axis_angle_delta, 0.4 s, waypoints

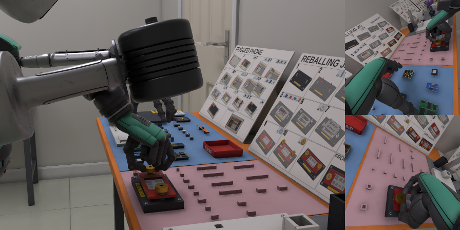R 435 73 31, 0 1 -100, 93 -37 0, 8, tips 10 31 106, 18 62 108, 6 44 63, -10 42 57, -22 41 51. L 478 320 90, 0 -30 -96, -63 75 -23, 96, tips 15 12 123, 21 -106 124, 4 -106 125, -13 -107 122, -28 -104 102. Base. Camera 277 -733 335, 24 95 -21, 97 -25 0

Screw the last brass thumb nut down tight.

right position: 0.0 0.3 0.0; rotation: -0.96 0.25 0.16 0.1; gripper: 0.9; thumb: 0.0 -0.2 0.0; index: 0.1 0.1 0.1; middle: 0.0 0.0 0.0; ring: 0.0 -0.1 0.0; little: 0.0 0.0 0.0
left position: 0.0 0.1 0.0; rotation: -0.97 -0.22 0.12 0.1
base: 0.0 0.0 0.0
